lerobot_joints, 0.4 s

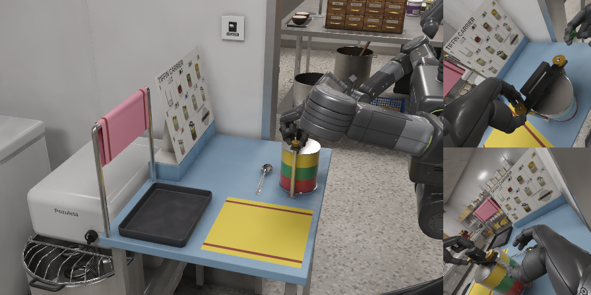R joints 15 93 -48 132 -110 -18 -100, 364 -198 988, 13 97 -21, 99 -13 0, 40, tips 15 20 124, 24 75 125, 6 74 125, -10 41 66, -21 39 59. L joints 116 34 -102 127 70 -66 74, 394 29 1018, 0 1 -100, -89 45 1, 19, tips 15 -27 124, 24 -61 126, 6 -62 125, -10 -41 58, -21 -40 52. Torso joints 279. Base. Camera 234 1314 1642, 26 -85 -45, -96 -29 0
{"right_j1.pos": 15.1, "right_j2.pos": 93.2, "right_j3.pos": -47.6, "right_j4.pos": 131.7, "right_j5.pos": -109.9, "right_j6.pos": -18.4, "right_j7.pos": -100.1, "right_grip.pos": 41, "right_thumb_x.pos": 14.6, "right_thumb_y.pos": 19.7, "right_thumb_z.pos": 124.3, "right_index_x.pos": 24.1, "right_index_y.pos": 74.7, "right_index_z.pos": 125.4, "right_middle_x.pos": 6.4, "right_middle_y.pos": 74.3, "right_middle_z.pos": 125.1, "right_ring_x.pos": -9.9, "right_ring_y.pos": 40.6, "right_ring_z.pos": 65.9, "right_little_x.pos": -21.2, "right_little_y.pos": 39.3, "right_little_z.pos": 59.3, "left_j1.pos": 115.6, "left_j2.pos": 33.6, "left_j3.pos": -102.1, "left_j4.pos": 127.0, "left_j5.pos": 69.8, "left_j6.pos": -65.9, "left_j7.pos": 74.0, "left_grip.pos": 20, "left_thumb_x.pos": 15.4, "left_thumb_y.pos": -27.2, "left_thumb_z.pos": 124.3, "left_index_x.pos": 24.2, "left_index_y.pos": -61.5, "left_index_z.pos": 125.8, "left_middle_x.pos": 6.0, "left_middle_y.pos": -61.7, "left_middle_z.pos": 125.3, "left_ring_x.pos": -9.6, "left_ring_y.pos": -40.9, "left_ring_z.pos": 57.5, "left_little_x.pos": -21.2, "left_little_y.pos": -40.4, "left_little_z.pos": 52.0, "t1.pos": 278.9, "forward.pos": 0.0, "left.pos": 0.0, "turn_left.pos": 0.0}

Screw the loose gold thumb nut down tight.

{"right_j1.pos": 15.0, "right_j2.pos": 93.0, "right_j3.pos": -47.7, "right_j4.pos": 131.5, "right_j5.pos": -110.1, "right_j6.pos": -18.4, "right_j7.pos": -100.0, "right_grip.pos": 42, "right_thumb_x.pos": 14.9, "right_thumb_y.pos": 20.0, "right_thumb_z.pos": 124.3, "right_index_x.pos": 24.0, "right_index_y.pos": 74.8, "right_index_z.pos": 125.4, "right_middle_x.pos": 6.4, "right_middle_y.pos": 74.0, "right_middle_z.pos": 125.1, "right_ring_x.pos": -10.0, "right_ring_y.pos": 40.6, "right_ring_z.pos": 65.5, "right_little_x.pos": -20.9, "right_little_y.pos": 39.4, "right_little_z.pos": 59.4, "left_j1.pos": 113.9, "left_j2.pos": 38.4, "left_j3.pos": -102.2, "left_j4.pos": 124.8, "left_j5.pos": 76.5, "left_j6.pos": -54.4, "left_j7.pos": 49.8, "left_grip.pos": 5, "left_thumb_x.pos": 16.2, "left_thumb_y.pos": -43.6, "left_thumb_z.pos": 119.5, "left_index_x.pos": 22.4, "left_index_y.pos": -51.4, "left_index_z.pos": 121.9, "left_middle_x.pos": 6.1, "left_middle_y.pos": -52.7, "left_middle_z.pos": 121.4, "left_ring_x.pos": -10.2, "left_ring_y.pos": -42.4, "left_ring_z.pos": 56.0, "left_little_x.pos": -21.2, "left_little_y.pos": -41.4, "left_little_z.pos": 51.0, "t1.pos": 279.8, "forward.pos": -0.1, "left.pos": 0.0, "turn_left.pos": 0.0}
